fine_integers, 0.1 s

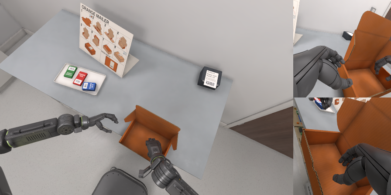R 466 -25 99, -6 12 -99, 82 58 2, 30, tips 12 18 105, 17 61 105, 4 61 105, -10 61 102, -23 63 92. L 474 178 152, -2 -85 -53, -100 3 0, 39, tips 13 -13 104, 18 -66 105, 3 -65 105, -10 -66 103, -23 -68 92. Base. Camera 419 -19 851, 35 16 -92, 47 -88 2
46629,-2483,9882,-13930,-26928,-1202,3002,1201,1806,10490,1747,6075,10530,365,6060,10500,-1014,6149,10170,-2321,6329,9202,47383,17758,15187,15763,-16254,8810,3946,1263,-1337,10447,1759,-6563,10527,323,-6523,10477,-1001,-6570,10271,-2315,-6781,9156,0,0,0

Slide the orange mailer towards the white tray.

42816,-3600,10344,-17305,-24117,-1907,3000,1215,1787,10493,1742,6109,10556,370,6069,10536,-1011,6154,10166,-2316,6315,9202,47414,17793,15281,15764,-16257,8814,3955,1268,-1335,10447,1757,-6514,10528,341,-6541,10555,-998,-6570,10273,-2279,-6799,9163,-4,8,0
